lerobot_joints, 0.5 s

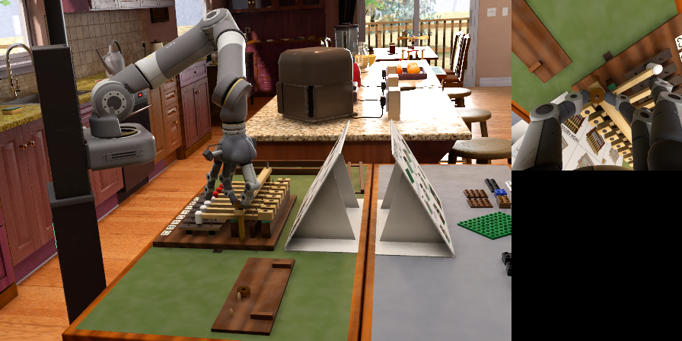R joints 3 60 -77 116 45 78 118, 302 -411 140, 0 0 -100, -32 95 0, 23, tips 0 -24 176, 30 97 176, 0 22 178, -30 96 176. Torso joints 788. Base. Camera -164 -1785 627, 34 90 -27, 93 -37 -6
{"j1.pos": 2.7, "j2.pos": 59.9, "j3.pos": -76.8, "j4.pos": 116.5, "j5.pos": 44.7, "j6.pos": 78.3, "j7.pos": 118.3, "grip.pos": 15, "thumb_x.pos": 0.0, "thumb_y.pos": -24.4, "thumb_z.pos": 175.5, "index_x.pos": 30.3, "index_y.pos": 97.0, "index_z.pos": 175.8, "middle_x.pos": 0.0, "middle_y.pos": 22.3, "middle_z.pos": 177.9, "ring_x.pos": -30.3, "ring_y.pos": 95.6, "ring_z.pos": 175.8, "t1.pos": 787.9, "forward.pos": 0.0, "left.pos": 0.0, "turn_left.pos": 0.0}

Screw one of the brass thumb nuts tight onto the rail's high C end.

{"j1.pos": 5.1, "j2.pos": 53.1, "j3.pos": -71.4, "j4.pos": 116.5, "j5.pos": 41.4, "j6.pos": 70.7, "j7.pos": 94.4, "grip.pos": 21, "thumb_x.pos": 0.0, "thumb_y.pos": -28.6, "thumb_z.pos": 175.6, "index_x.pos": 30.3, "index_y.pos": 97.3, "index_z.pos": 175.7, "middle_x.pos": 0.0, "middle_y.pos": 26.5, "middle_z.pos": 178.0, "ring_x.pos": -30.3, "ring_y.pos": 95.5, "ring_z.pos": 175.9, "t1.pos": 787.9, "forward.pos": 0.0, "left.pos": 0.0, "turn_left.pos": 0.0}
